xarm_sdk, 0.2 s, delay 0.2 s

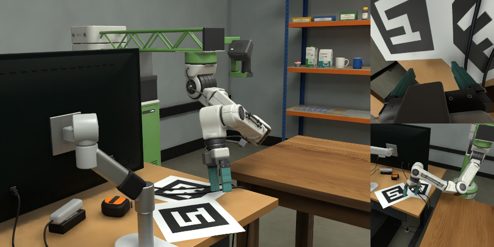R 749 -439 785, 26 -16 -95, -80 51 -30, 94. Camera 1476 -1463 1250, -63 75 -20, 76 64 -2
arm.set_servo_cartesian([748.9, -439.0, 785.0, -162.3, 0.1, -122.6])
arm.set_gripper_position(850)

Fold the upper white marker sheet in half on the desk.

arm.set_servo_cartesian([748.4, -519.9, 789.8, -162.2, 0.0, -122.5])
